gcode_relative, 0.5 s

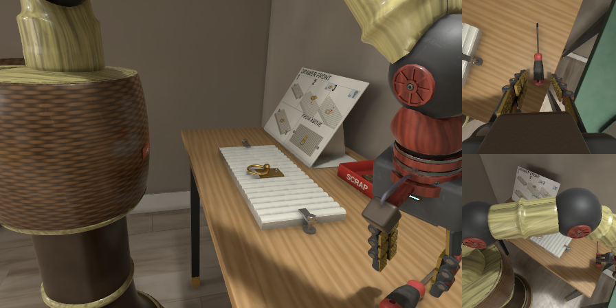R 672 -371 79, 26 22 -94, 63 -77 -1, 55. Base. Camera 430 -694 358, -2 93 -37, 100 3 4

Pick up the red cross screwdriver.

G91 G1 X11.5 Y11.1 Z-50.0 A0.2 B0.2 C-0.5 S55.5
